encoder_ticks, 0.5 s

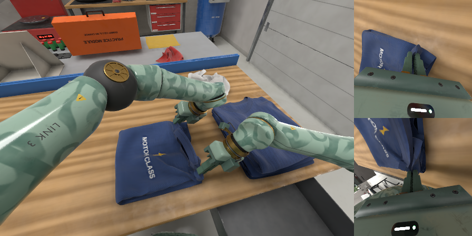R joints 67 48 -80 124 -111 71 30, 334 -68 885, -21 57 -79, 23 -76 -61, 3. L joints 101 -15 -125 56 -123 108 53, 539 21 881, 16 53 -83, 34 -82 -46, 7. Torso joints 302. Base. Head 3 49. Camera 159 3 1334, 66 3 -75, 5 -100 0
2805,2600,1141,3460,789,2857,2389,3,3198,1873,627,2685,652,3277,2656,7,302,0,0,2048,2080,2602

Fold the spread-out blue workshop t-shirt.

2771,2617,1147,3449,816,2819,2356,1,3165,1847,618,2625,618,3293,2629,8,302,0,0,2048,2080,2602
